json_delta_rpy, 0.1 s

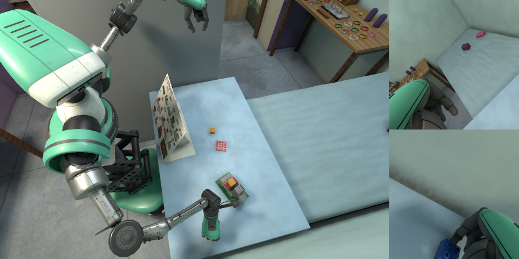R 451 -519 741, -1 0 -100, -21 -98 0, 15, tips 15 24 124, 16 65 125, 7 44 68, -9 40 60, -21 39 55. L 560 146 1301, 12 0 -99, -97 21 -11, 14, tips 15 -27 124, 15 -67 125, 7 -43 74, -10 -40 66, -21 -39 60. Base. Camera 379 -548 1697, 11 52 -85, 97 -24 -3

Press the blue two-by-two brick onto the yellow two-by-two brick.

{"right": {"grip": 0.01, "middle": {"middle_x": 0.0, "middle_y": 0.1, "middle_z": -2.3}, "ring": {"ring_x": 0.1, "ring_y": 0.9, "ring_z": -1.0}, "little": {"little_x": 0.0, "little_y": 0.0, "little_z": -0.9}}}
